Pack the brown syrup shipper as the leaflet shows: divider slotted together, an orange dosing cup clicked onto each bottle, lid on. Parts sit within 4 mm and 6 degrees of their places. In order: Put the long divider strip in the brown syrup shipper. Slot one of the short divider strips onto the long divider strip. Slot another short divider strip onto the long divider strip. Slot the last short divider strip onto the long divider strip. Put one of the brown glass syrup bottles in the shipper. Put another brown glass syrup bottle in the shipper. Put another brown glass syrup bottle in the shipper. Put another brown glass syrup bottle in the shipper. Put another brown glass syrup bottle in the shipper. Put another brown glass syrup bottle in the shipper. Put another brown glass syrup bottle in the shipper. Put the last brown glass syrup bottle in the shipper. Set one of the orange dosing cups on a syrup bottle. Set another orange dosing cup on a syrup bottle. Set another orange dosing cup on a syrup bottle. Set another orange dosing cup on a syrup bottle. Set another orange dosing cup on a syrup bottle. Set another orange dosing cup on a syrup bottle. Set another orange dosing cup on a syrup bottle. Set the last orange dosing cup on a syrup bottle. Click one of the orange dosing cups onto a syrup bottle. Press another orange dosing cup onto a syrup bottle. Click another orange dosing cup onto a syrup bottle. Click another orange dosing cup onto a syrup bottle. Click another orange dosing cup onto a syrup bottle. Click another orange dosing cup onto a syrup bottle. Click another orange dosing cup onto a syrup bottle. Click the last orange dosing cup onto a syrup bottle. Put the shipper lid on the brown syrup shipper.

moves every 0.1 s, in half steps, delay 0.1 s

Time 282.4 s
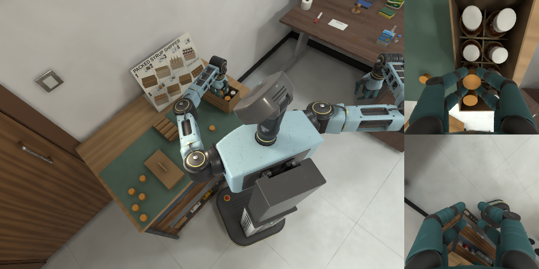C561 R671745423500600500503500400020t519482631i519518631m481518631r481482631e652678349 L497755453501600500565499576012t519514630i519486631m481487631r481514631e459697385

L489496505t500505500i500496500m500496500r500505500
L494492501t500504500i500496500m500496500r500504500
L496480498t500502500r500503500
L498466496i500497500m500497500
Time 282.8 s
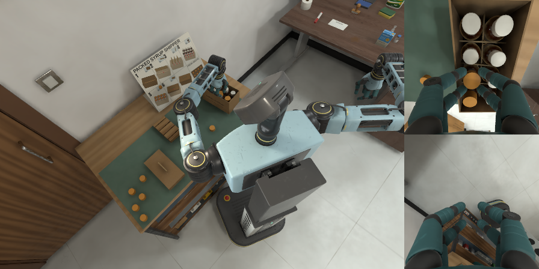C561 R671745423500600500503500400020t519482631i519518631m481518631r481482631e652678349 L496754454501600500565499576020t519519630i519483631m481483631r481518631e459697385

L503458494500500502500i500499500m500499500
L505458491i500498500m500499500r500501500
L507466489t500501500m500499500r500501500
L507476491m500498500
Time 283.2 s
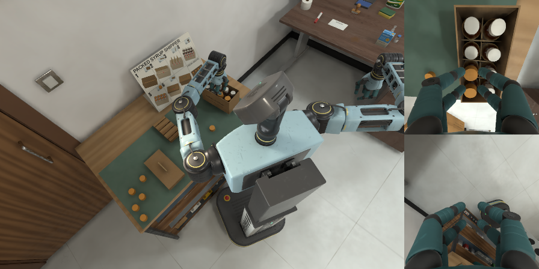C561 R671745423500600500503500400020t519482631i519518631m481518631r481482631e652678349 L496747453500600500565499576022t519519630i519481631m481481631r481519631e459694386

L505486493r500501500
Li500499500
L498498496
hold
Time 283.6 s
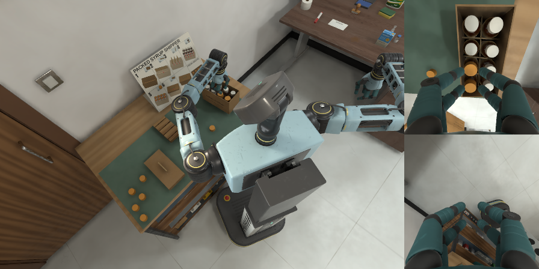C561 R671745423500600500503500400020t519482631i519518631m481518631r481482631e652678349 L497745452500600500565500576024t519520630i519480631m481480631r481520631e458693386

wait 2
B500499500
B503493503
B507482508
B512470514
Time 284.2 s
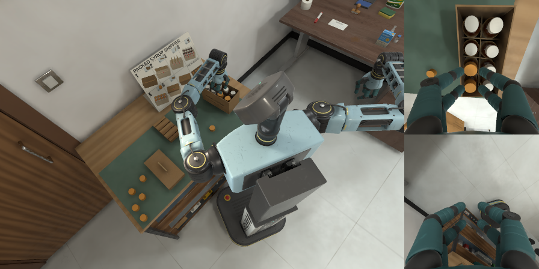C561 R672744426501600500504500400020t519482631i519518631m481518631r481482631e655678353 L498745453501600501564499577024t519520630i519479631m481480631r481520631e461693387

B517461518
B520454520
B521452521
B520453521
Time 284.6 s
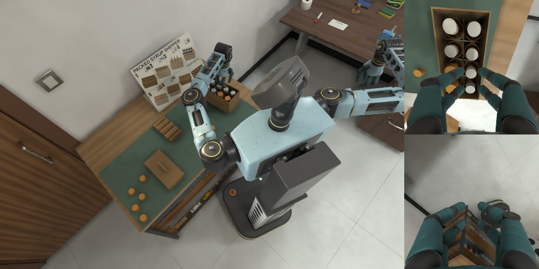C561 R681746449500600499510499400020t519482631i519518631m481518631r481482631e667678374 L506745467500600500560500580024t519520630i519479631m481480631r481520631e472693397

B517459519
B514467515
B509479509
B504491504
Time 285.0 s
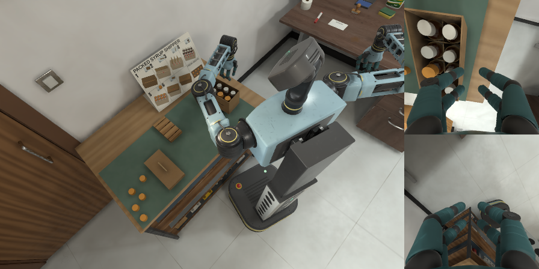C561 R687746465500600499514499401020t519482631i519518631m481518631r481482631e675678388 L511745476500600500556500583024t519520630i519479631m481480631r481520631e478693404

hold
hold
hold
hold
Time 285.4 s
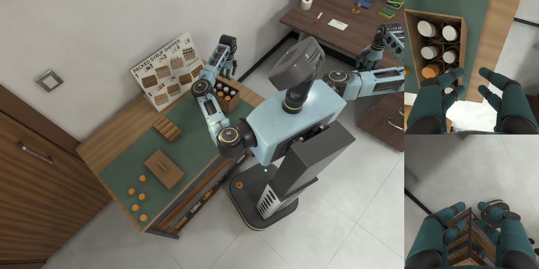C561 R686745466500600500514500401020t519482631i519518631m481518631r481482631e676678391 L510745475500600500556499583024t519520630i519479631m481480631r481520631e479693405

hold
hold
hold
hold
